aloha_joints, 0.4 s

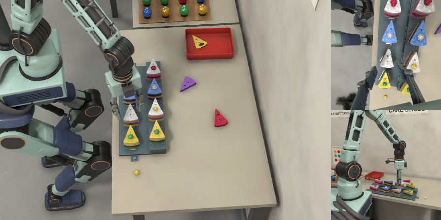R joints 30 11 -13 127 3 42 33, 297 -245 90, 1 -1 -100, 98 20 0, 61. Torso joints 223. Base. Camera 248 -1153 1365, 11 56 -82, 98 -21 -2
[0.524, 0.184, -0.233, 2.223, 0.058, 0.728, 0.570, 0.45, 0.223, 0.000, 0.000, 0.000]

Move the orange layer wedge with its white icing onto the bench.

[0.524, 0.184, -0.230, 2.228, 0.064, 0.728, 0.569, 0.45, 0.223, 0.000, 0.000, 0.000]
